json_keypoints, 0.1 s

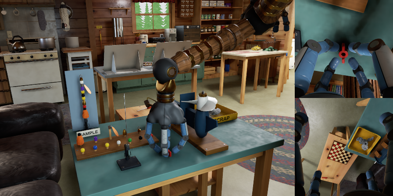R 717 54 423, 0 0 -100, 0 100 0, 195, tips 0 -110 179, 109 0 179, 0 109 179, -109 0 179. L 352 539 26, 0 0 -100, 98 -18 0, 38, tips 0 29 179, 29 0 179, 0 -29 179, -29 0 179. Camera -388 605 439, 96 0 -29, -2 -100 -3
{"right": {"points": [717.6, 54.7, 543.3, 717.3, -53.3, 423.6, 717.4, 162.1, 423.1], "thumb": [0.0, -109.6, 178.9], "index": [109.4, 0.0, 179.0], "middle": [0.0, 109.4, 179.0], "ring": [-109.4, 0.0, 179.0]}, "left": {"points": [352.7, 539.3, 146.5, 381.1, 533.9, 26.4, 323.9, 544.3, 26.5], "thumb": [0.0, 28.7, 178.8], "index": [28.7, 0.2, 179.1], "middle": [0.3, -29.0, 179.0], "ring": [-29.4, 0.3, 178.7]}}

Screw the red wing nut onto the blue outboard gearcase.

{"right": {"points": [717.5, 54.5, 543.3, 717.3, -53.3, 423.5, 717.4, 162.1, 423.2]}, "left": {"points": [352.5, 539.5, 141.5, 380.4, 534.5, 21.4, 324.4, 544.7, 21.5], "thumb": [0.0, 27.2, 178.8], "index": [27.1, 0.2, 179.1], "middle": [0.3, -27.5, 179.0], "ring": [-27.8, 0.3, 178.8]}}
